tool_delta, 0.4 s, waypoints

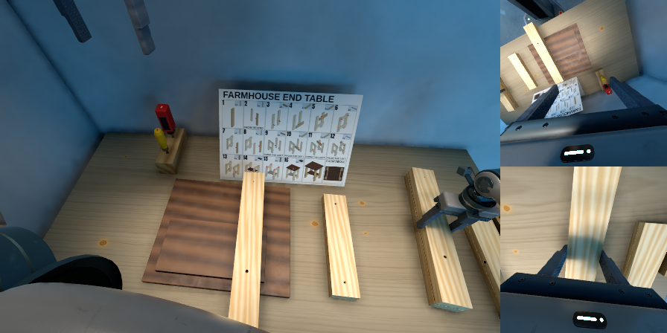R 596 751 318, 0 100 0, 98 0 -21, 74. L -244 212 446, 0 100 0, -95 0 32, 128. Base. Head 19 53. Camera 801, 0 80 60, 100 0 0

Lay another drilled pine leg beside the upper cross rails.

R484467470500500498490 L501500500 B500500500
